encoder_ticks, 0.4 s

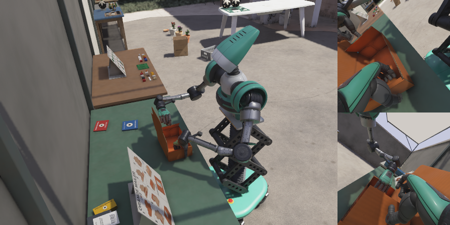R joints 31 33 -24 95 106 -76 -68, 450 -65 131, -4 56 -83, -3 83 56, 29, tips 15 17 107, 16 79 107, 6 44 75, -10 40 67, -21 39 59. L joints 33 41 -42 107 71 -75 -43, 406 95 19, -3 7 -100, -8 99 7, 46, tips 15 -16 125, 21 -77 126, 4 -77 125, -13 -78 121, -28 -80 109. Torso joints 253. Base. Camera 722 1332 1122, -16 -83 -53, -97 24 -8
2404,2422,1778,3126,3249,1180,1271,29,15,17,107,16,79,107,6,44,75,-10,40,67,-21,39,59,2423,2509,1571,3270,2852,1198,1558,46,15,-16,125,21,-77,126,4,-77,125,-13,-78,121,-28,-80,109,253,0,0,2048

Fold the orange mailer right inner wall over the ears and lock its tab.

2412,2416,1766,3126,3233,1187,1282,29,15,17,106,16,79,108,6,44,75,-9,40,67,-21,39,59,2425,2500,1555,3251,2837,1192,1559,55,15,-17,124,22,-82,126,3,-90,128,-13,-78,121,-28,-80,109,252,0,0,2048
